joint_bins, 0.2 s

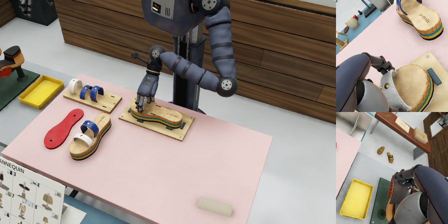R joints 3 109 11 116 95 -61 32, 469 -391 1204, 0 0 -100, 100 0 0, 96, tips 15 -12 123, 21 106 124, 4 106 125, -13 107 122, -28 104 102. L joints 34 37 -68 131 8 -103 83, 405 121 901, 0 0 -100, -97 -23 0, 72, tips 15 -5 125, 24 -92 126, 7 -93 125, -10 -40 59, -19 -34 60. Torso joints 756. Base. Camera 1164 813 1919, -55 -41 -73, -60 80 1

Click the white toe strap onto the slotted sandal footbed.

128 128 128 128 128 128 128 255 128 128 128 128 128 128 128 128 128 128 128 128 128 128 128 127 128 128 127 127 129 128 152 128 128 128 128 128 128 128 128 128 128 128 128 128 128 128 128 128 128 128
